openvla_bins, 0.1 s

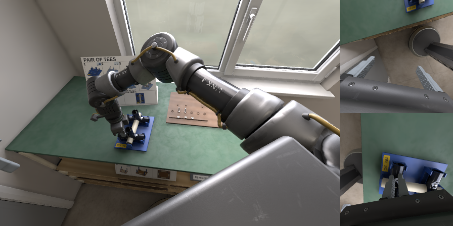R -231 99 666, 0 63 77, -29 -74 61, 11. L -420 99 334, 0 63 78, 82 44 -36, 110. Base. Camera 655, 0 -63 -77

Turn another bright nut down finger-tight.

128 127 129 128 156 162 18 128 128 128 128 128 128 255 128 128 128
